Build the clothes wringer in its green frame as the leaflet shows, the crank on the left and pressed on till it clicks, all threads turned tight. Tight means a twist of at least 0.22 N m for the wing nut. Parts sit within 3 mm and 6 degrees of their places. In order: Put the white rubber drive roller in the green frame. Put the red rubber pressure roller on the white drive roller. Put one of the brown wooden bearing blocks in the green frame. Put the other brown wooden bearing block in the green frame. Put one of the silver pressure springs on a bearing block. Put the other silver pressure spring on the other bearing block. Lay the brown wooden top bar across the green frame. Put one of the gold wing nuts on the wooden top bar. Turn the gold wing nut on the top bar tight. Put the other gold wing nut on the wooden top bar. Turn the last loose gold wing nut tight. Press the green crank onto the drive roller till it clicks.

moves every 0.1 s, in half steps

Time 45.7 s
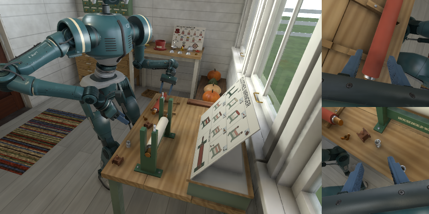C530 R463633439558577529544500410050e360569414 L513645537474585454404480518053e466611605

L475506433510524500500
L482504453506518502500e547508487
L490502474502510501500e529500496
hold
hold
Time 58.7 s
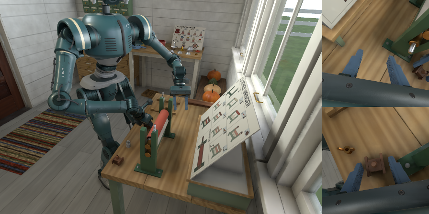C530 R490658463533582547581500442048e400599420 L534632466504577436400500494051e530597576

R500500500500500500460
R500500500500500500461
hold
hold
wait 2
R495480493
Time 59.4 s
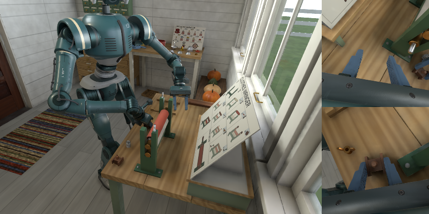C530 R490658463533582547581500442035e400599420 L534632466504577436400500494051e530597576

R489458485
R487436481500504500500
R487422481500512500500
R490406487500524500500
R495396491500536500500
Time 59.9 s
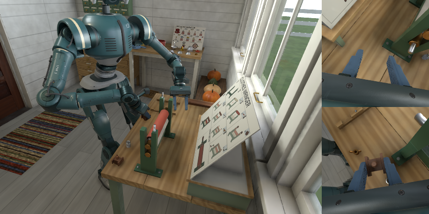C530 R487637459539582542573500432035e395592415 L534632466504577436400500494051e530597576

R498392496500542500500
R500392497500544500500
R501390496500546500500
R501390493502548501500
R506390492500550500500
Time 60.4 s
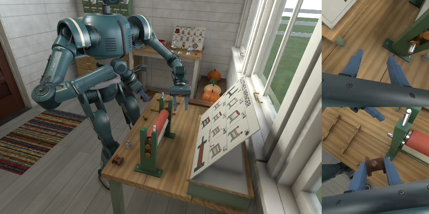C530 R487611458552582525543500410035e395586411 L534632466504577436400500494051e530597576

R515392489500552500500
R534400484500558500500
R553416477500564500500
R580454470500560500500
R595492467500550500500
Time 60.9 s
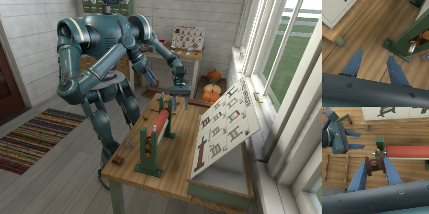C530 R501588451557582493488500401035e419580411 L534632466504577436400500494051e530597576

R587524471500540500500
R569542477501530498500
R539548488501516498500
R514544496
R501528498
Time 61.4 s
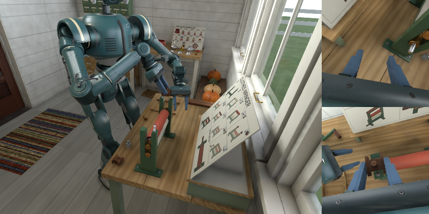C530 R513598447555582483470500404035e428583416 L534632466504577436400500494051e530597576

hold
hold
hold
R500508503
R502516504497498500500
R503520503
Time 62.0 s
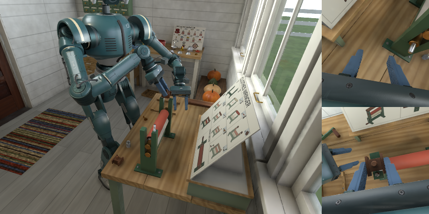C530 R513599447555582483471500404035e427584416 L534632466504577436400500494051e530597576

R502520501
R500524500
R500528500
R500536500
R500542500
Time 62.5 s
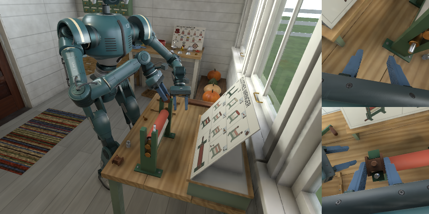C530 R513606448555582483472499404035e425587417 L534632466504577436400500494051e530597576

R501544498
R501540498
R500532500
R500522500
hold
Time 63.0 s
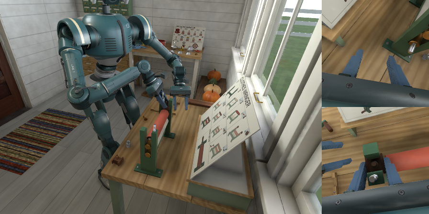C530 R513616447555582483472499404035e422590418 L534632466504577436400500494051e530597576

R500504500
hold
hold
R500500500
hold
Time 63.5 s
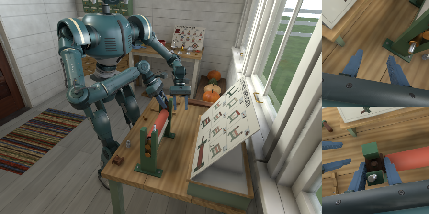C530 R513616447555582483472499404035e422590418 L534632466504577436400500494051e530597576

hold
hold
R500500500500500500510
hold
hold
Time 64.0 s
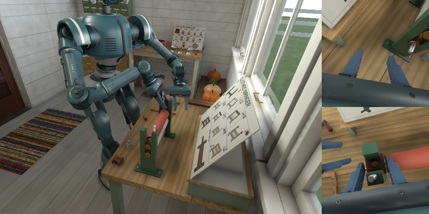C530 R513616447555582483472499404045e422590418 L534632466504577436400500494051e530597576

hold
hold
hold
hold
hold
